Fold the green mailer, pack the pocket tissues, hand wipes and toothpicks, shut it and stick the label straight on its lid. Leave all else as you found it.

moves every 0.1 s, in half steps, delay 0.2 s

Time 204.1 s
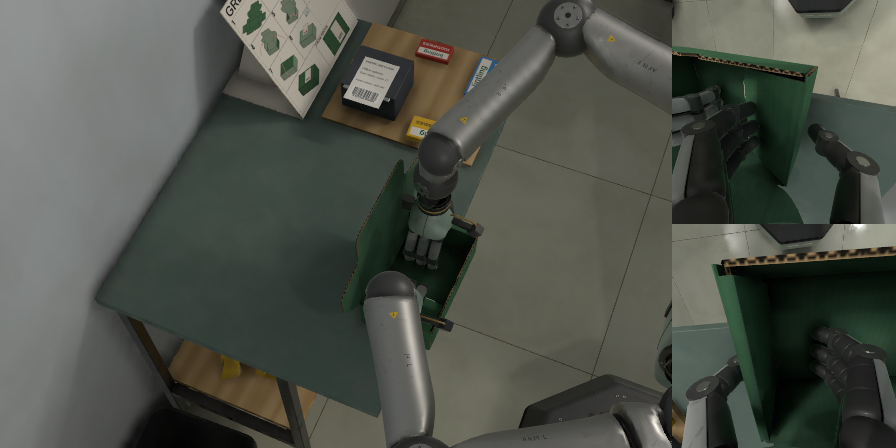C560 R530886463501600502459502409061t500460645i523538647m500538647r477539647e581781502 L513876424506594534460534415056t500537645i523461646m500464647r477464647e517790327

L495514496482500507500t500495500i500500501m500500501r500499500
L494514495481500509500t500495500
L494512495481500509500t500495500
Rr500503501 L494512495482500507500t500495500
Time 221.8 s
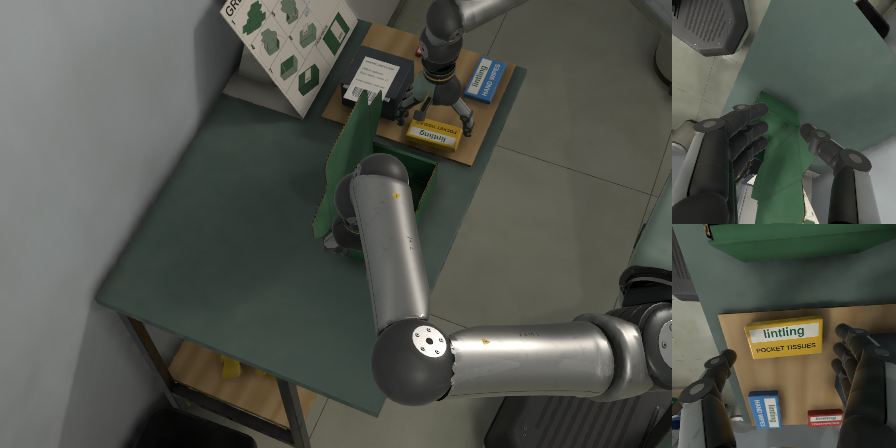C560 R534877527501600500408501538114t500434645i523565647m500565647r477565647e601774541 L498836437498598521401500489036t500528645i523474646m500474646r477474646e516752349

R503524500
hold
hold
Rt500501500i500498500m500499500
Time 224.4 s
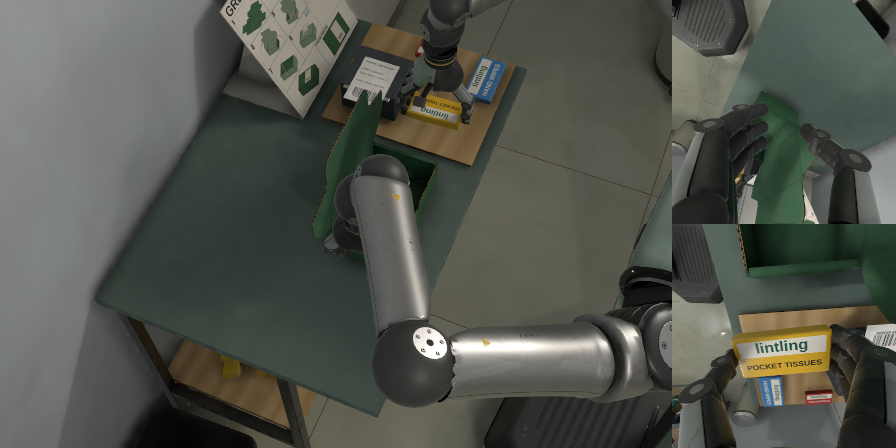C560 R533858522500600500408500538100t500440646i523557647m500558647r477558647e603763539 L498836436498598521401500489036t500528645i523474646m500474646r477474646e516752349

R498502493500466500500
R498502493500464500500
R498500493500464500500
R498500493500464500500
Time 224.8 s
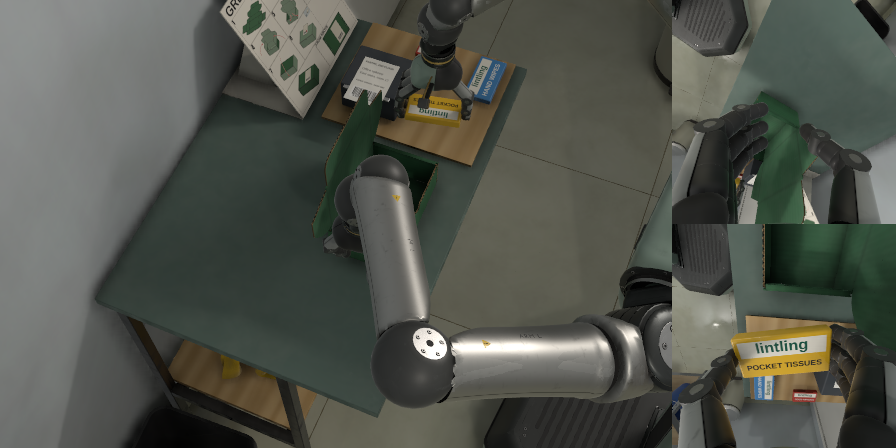C560 R532853518500600500402500521100t500440646i523557647m500558647r477558647e601758536 L498836436498598521401500489036t500528645i523474646m500474646r477474646e516752349

R499500492500466500500e489492487
R499500492500466500500
R498500493500464500500
R498500493500464500500e489506494
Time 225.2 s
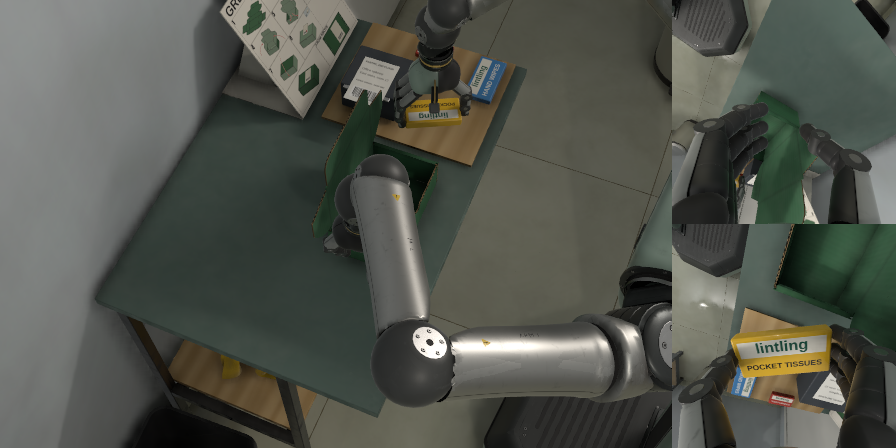C560 R531853516500600500400500494100t500440646i523557647m500558647r477558647e600756534 L498836436498598521401500489036t500528645i523474646m500474646r477474646e516752349

R498500493500464500500
R498502493500464500500
R498500493500466500500
R499500492500466500500 L503498500
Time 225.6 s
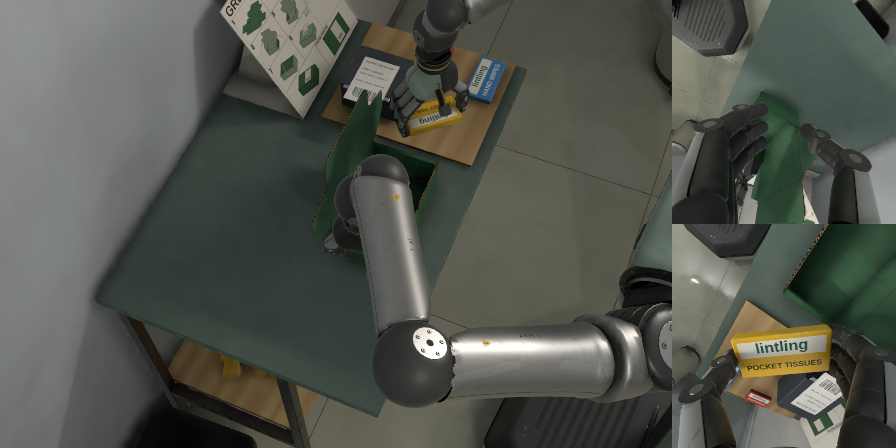C560 R530854515500600500405500467100t500440646i523557647m500558647r477558647e599756533 L498836436498598521401500489036t500528645i523474646m500474646r477474646e516752349

R499500492500464500500
R498500493500464500500
R498500493500464500500
R498500493500466500500e489492487
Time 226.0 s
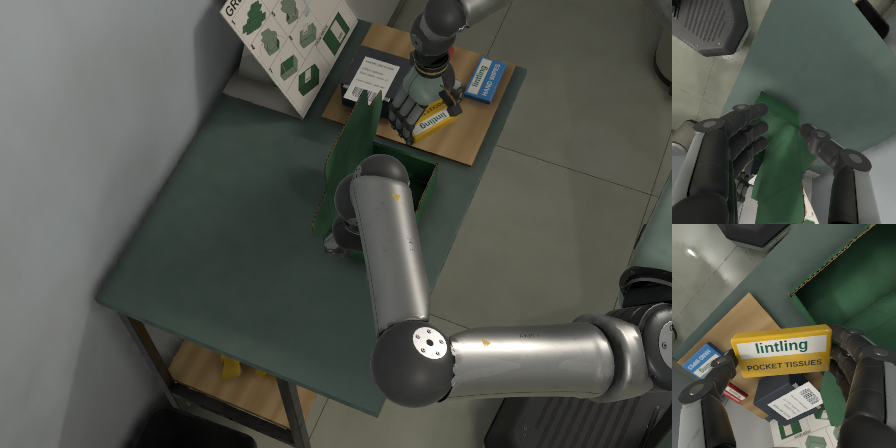C560 R529854513500600500418500443100t500440646i523557647m500558647r477558647e597755532 L498836436498598521401500489036t500528645i523474646m500474646r477474646e516752349

R498500493500466500500
R494502488500466500500
R477508463500470500500
R457516436500474500500
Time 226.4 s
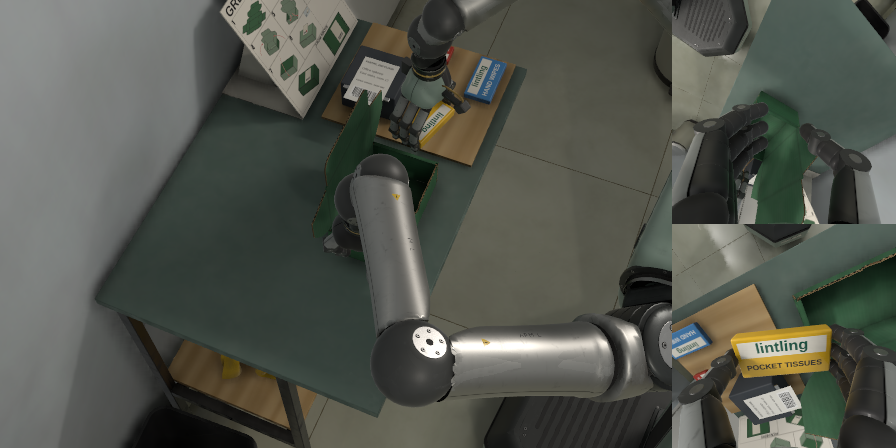C560 R528854512501600500435500424100t500440646i523557647m500558647r477558647e596753530 L498836436498598521401500489036t500528645i523474646m500474646r477474646e516752349

R445518422502476501500e439514438
R442518417502478501500e438516429
R447520421500480500500e442524430
R450528423499480502500e445530430
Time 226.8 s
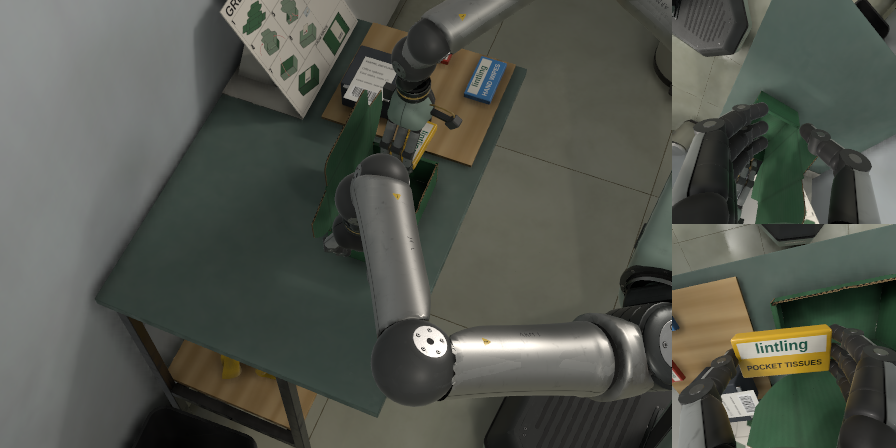C560 R520858500500600500453500412100t500440646i523557647m500558647r477558647e587755520 L498836437498598521401500489036t500528645i523474646m500474646r477474646e516752349

R466550442
R481574461
R493592482
R500592497
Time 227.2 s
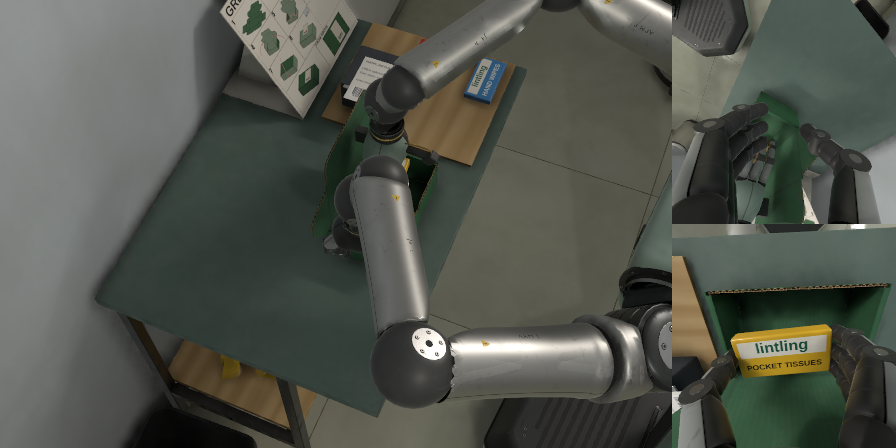C560 R509865484500600500465500406100t500440646i523557647m500558647r477558647e575761506 L498836436498598521401500489036t500528645i523474646m500474646r477474646e516752349

R503570502
R504538501
R504512501
R504502501
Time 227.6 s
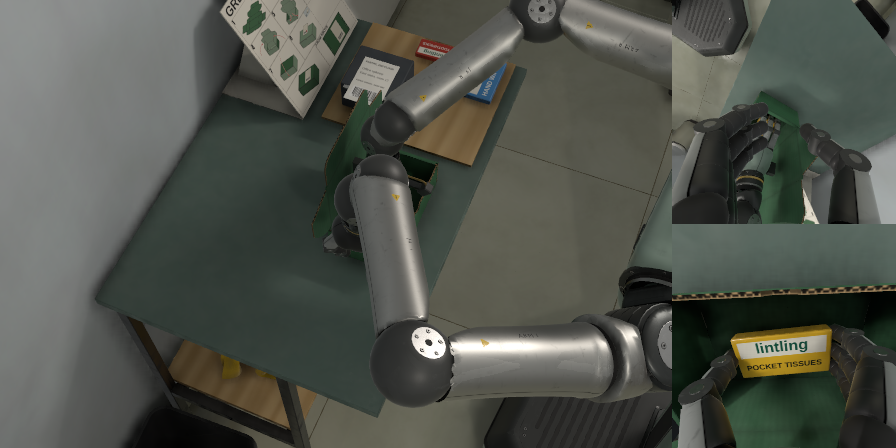C560 R508884482500600500464500407100t500440646i523557647m500558647r477558647e571774504 L498837436498598521401500489036t500528645i523474646m500474646r477474646e516752349

R503500502500498500500
hold
R503498500
hold
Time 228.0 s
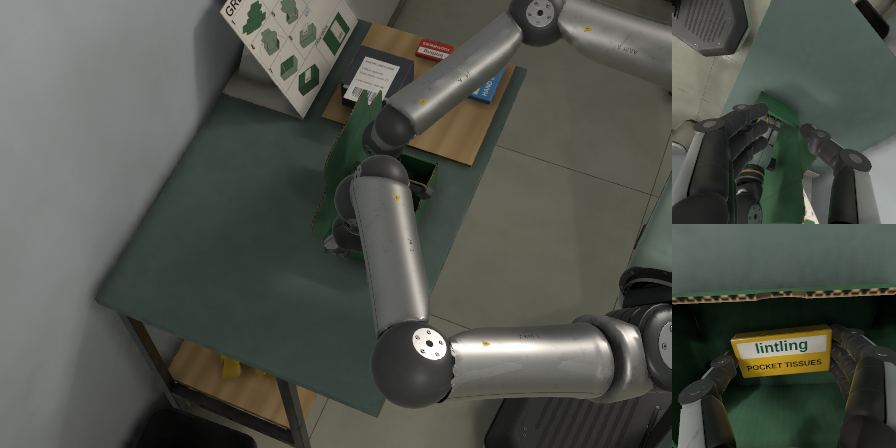C560 R508886482500600500465500406100t500440646i523557647m500558647r477558647e571776504 L498836436498598521401500489036t500528645i523474646m500474646r477474646e516752349

hold
hold
R505496504
hold
hold
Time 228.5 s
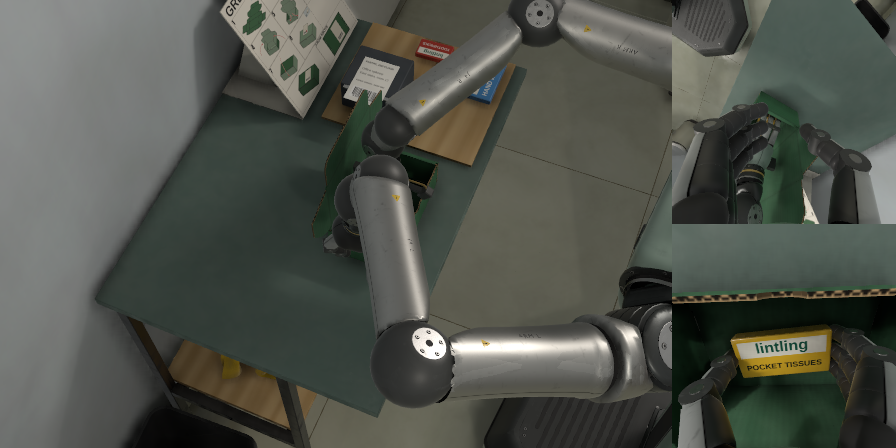C560 R508886482500600500465500406100t500440646i523557647m500558647r477558647e571776504 L498836436498598521401500489036t500528645i523474646m500474646r477474646e516752349

hold
Rt500508501i500495501m500496501r500495501
Rt500499500i500500501m500500501r500500501
Ri500501500m500501500r500501500
hold
Rt500500501i500501500m500501500r500501500
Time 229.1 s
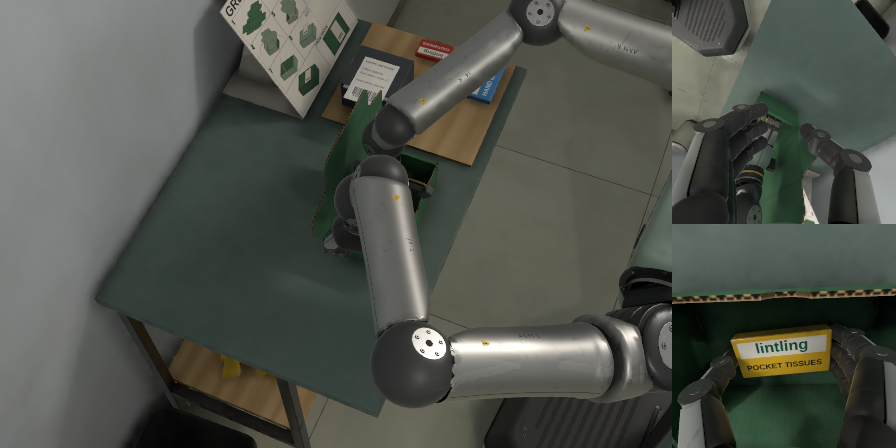C560 R508886482500600500465500406103t500439645i523558647m500559647r477560647e571775504 L498836436498598521401500489036t500528645i523474646m500474646r477474646e516752349

Rt500499500i500501500m500501500r500501500
Rt500495500i500505500m500505500r500505500
Ri500506500
hold
Rt500499500
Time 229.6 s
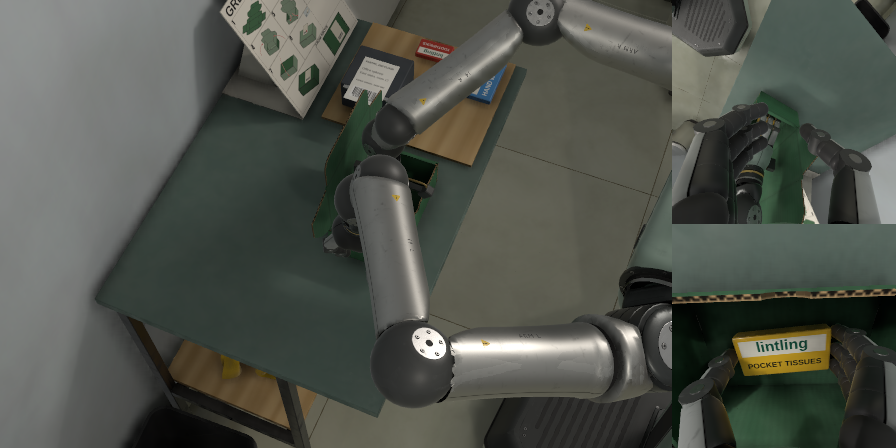C560 R508886482500600500465500406109t500435646i523561647m500562647r477563647e571775504 L498836436498598521401500489036t500528645i523474646m500474646r477474646e516752349

R503474500
R503432500
R503400500
R504392498
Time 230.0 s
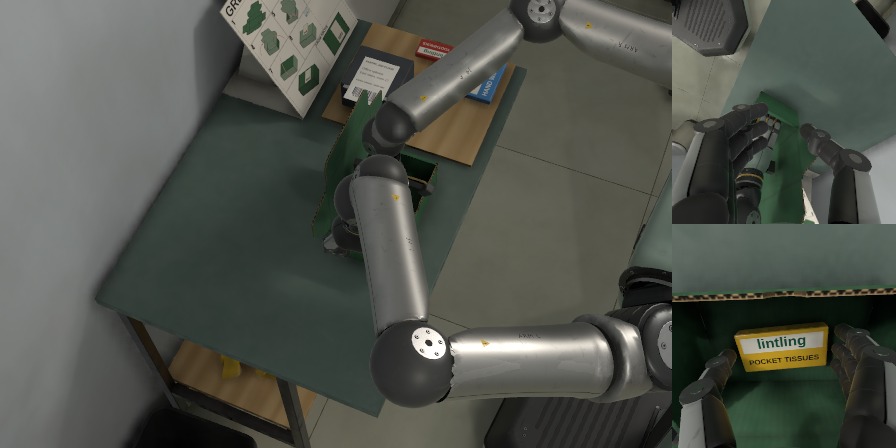C560 R508882482500600500465500406113t500433645i523565647m500564647r477565647e571774505 L498837436498598521401500489036t500528645i523474646m500474646r477474646e516752349

R517414517500502500500t500496500i500504500m500505500r500504500
R540454550t500494500i500506500m500507500r500506500
R558482573498502499500e545476563
R564490582498502499500e551480565
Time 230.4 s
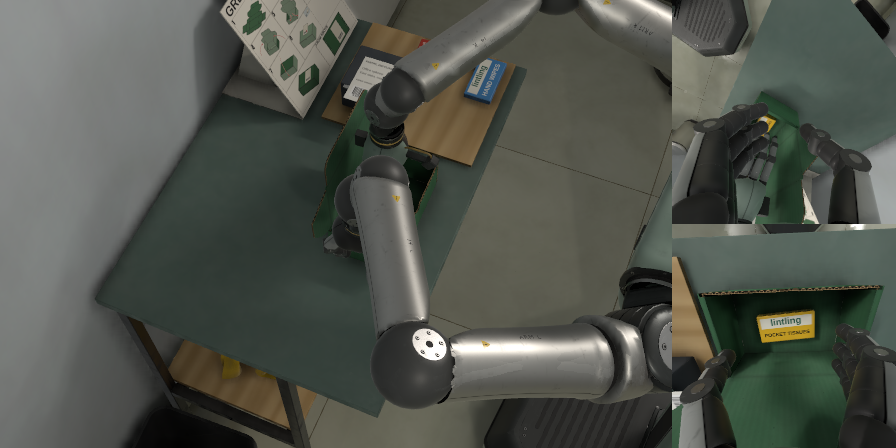C560 R510862484500600500465500406118t500431645i523567647m500567647r477567647e576761507 L498836436498598521401500489036t500528645i523474646m500474646r477474646e516752349

R563490579500502500500e554484562
R563490576500504500500e554488558
R561490575
R561494575e556504556
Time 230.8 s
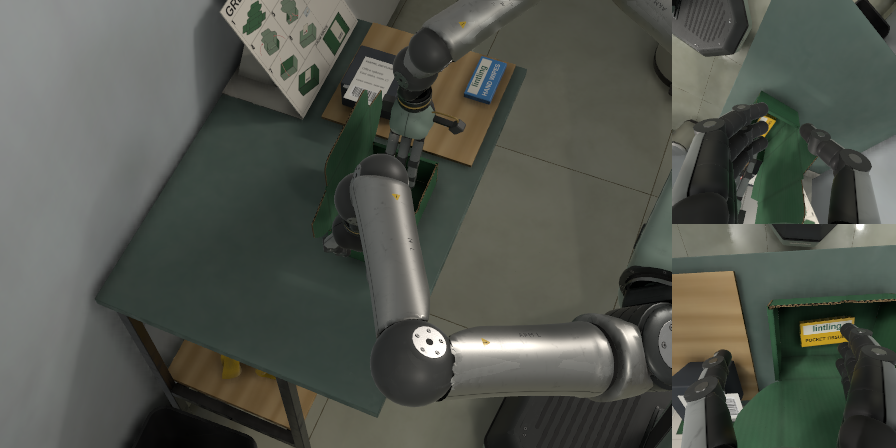C560 R523860502500600500463500407126t500427645i523571647m500571647r477571647e588756522 L498836437498598521401500489036t500528645i523474646m500474646r477474646e516752349

R561498580501502498500e557516557
R561502582501504498500e558514550
R558504580e555514543
R557504577500502500500e560520544
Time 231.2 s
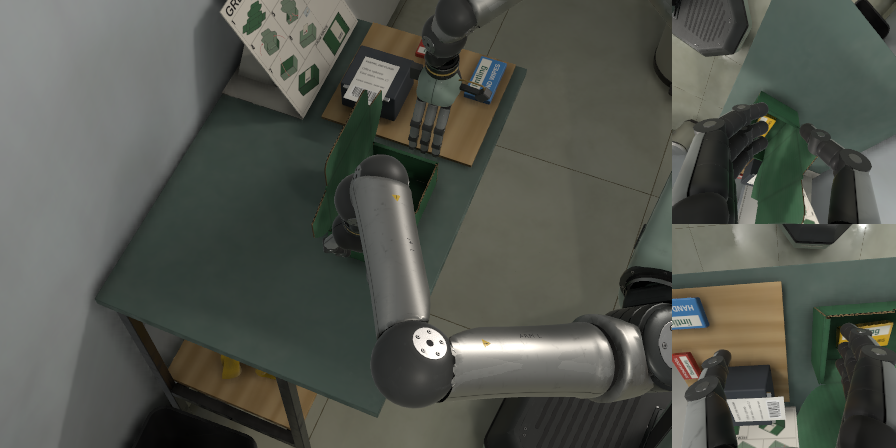C560 R536859519500600500461500408126t500427645i523571647m500571647r477571647e601756535 L498836436498598521401500489036t500528645i523474646m500474646r477474646e516752349

R559506578e559524541
R559506578501502498500e556516532
R559506578501504498500e554508525
R557504577
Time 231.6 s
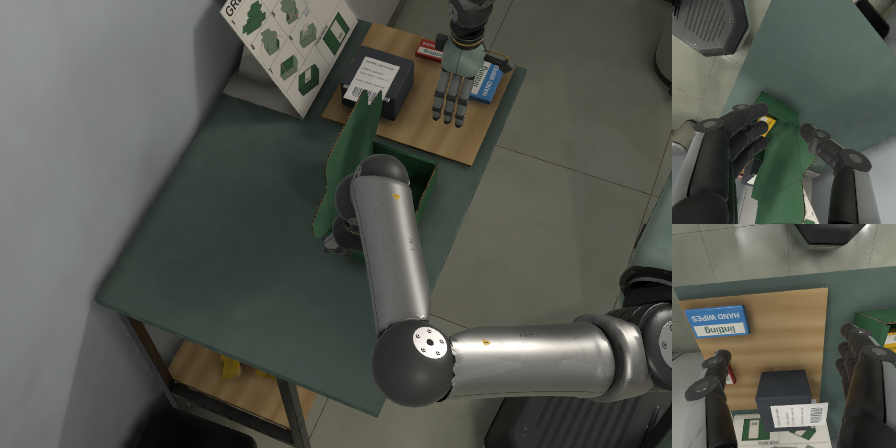C560 R548860536500600500460500408126t500427645i523571647m500571647r477571647e615760545 L498836436498598521401500489036t500528645i523474646m500474646r477474646e516752349

R557506577500502500500
R557506577500502500500
R545504560e538522516
R521500528501502498500e514518508
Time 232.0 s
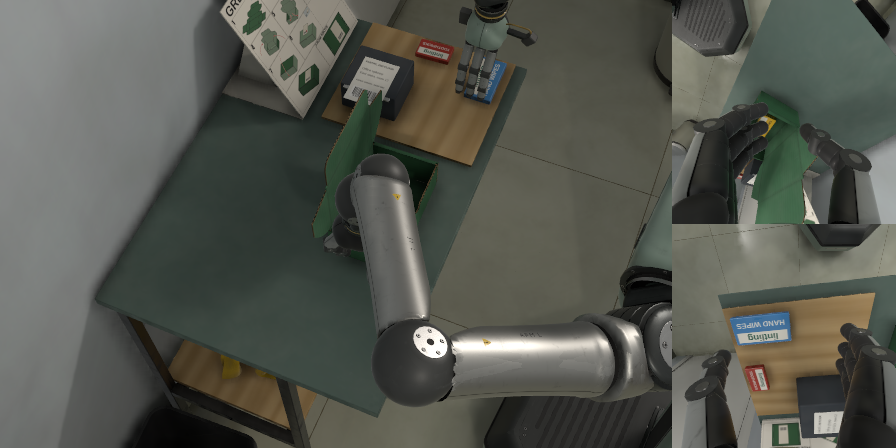C560 R560862554500600500458500409126t500427645i523571647m500571647r477571647e628762551 L498836437498598521401500489036t500528645i523474646m500474646r477474646e516752349

hold
hold
R501498496
hold
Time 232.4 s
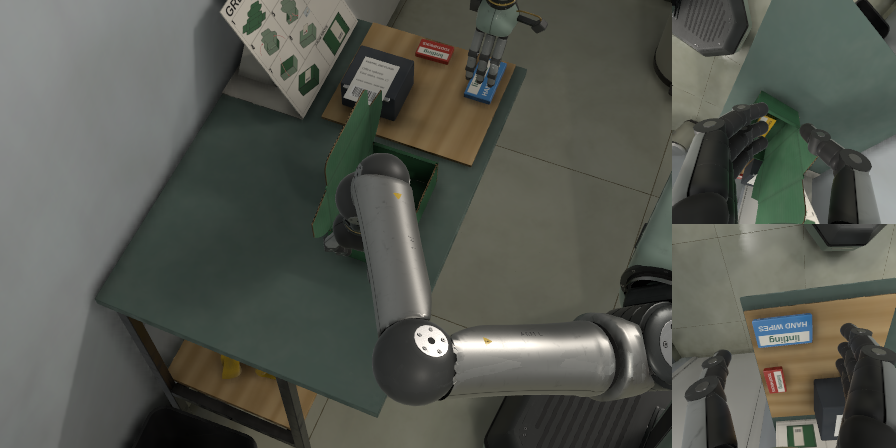C560 R564862560500600500457500410126t500427645i523571647m500571647r477571647e634765553 L498836437498598521401500489036t500528645i523474646m500474646r477474646e516752349

hold
R502500497
hold
hold
